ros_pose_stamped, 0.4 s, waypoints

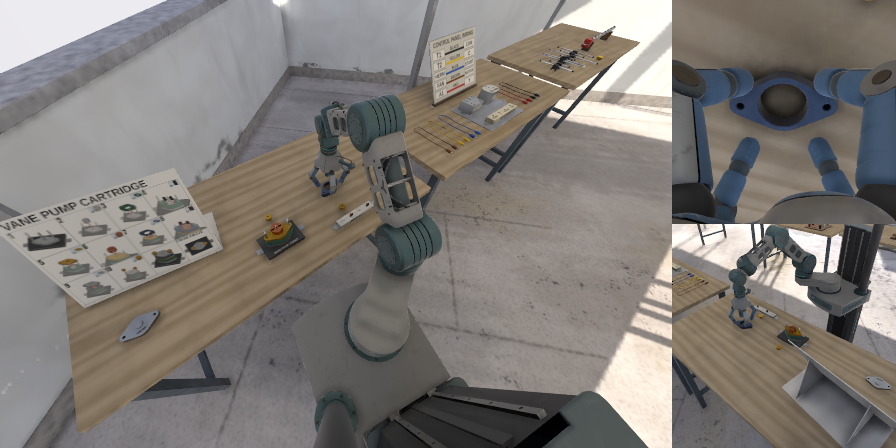R 626 -119 46, 3 -1 -100, 21 98 0, 76, tips 0 -47 157, 47 0 157, 0 47 157, -47 0 157. Base. Camera 6 134 718, 51 -23 -83, -41 -91 0
pose: {position: {x: 0.6256, y: -0.1191, z: 0.0461}, orientation: {x: 0.103, y: 0.995, z: -0.002, w: 0.017}}
gripper: {position: 0.0758}
thumb: {thumb_x: 0.0000, thumb_y: -0.0475, thumb_z: 0.1571}
index: {index_x: 0.0469, index_y: 0.0000, index_z: 0.1575}
middle: {middle_x: 0.0000, middle_y: 0.0473, middle_z: 0.1574}
ring: {ring_x: -0.0472, ring_y: 0.0000, ring_z: 0.1572}
base: {forward: 0.0000, left: 0.0000, turn_left: 0.000}

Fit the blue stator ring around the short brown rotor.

pose: {position: {x: 0.6274, y: -0.1195, z: 0.0193}, orientation: {x: 0.101, y: 0.995, z: -0.001, w: 0.005}}
gripper: {position: 0.0760}
thumb: {thumb_x: 0.0000, thumb_y: -0.0478, thumb_z: 0.1569}
index: {index_x: 0.0480, index_y: 0.0000, index_z: 0.1573}
middle: {middle_x: 0.0000, middle_y: 0.0474, middle_z: 0.1573}
ring: {ring_x: -0.0472, ring_y: 0.0000, ring_z: 0.1573}
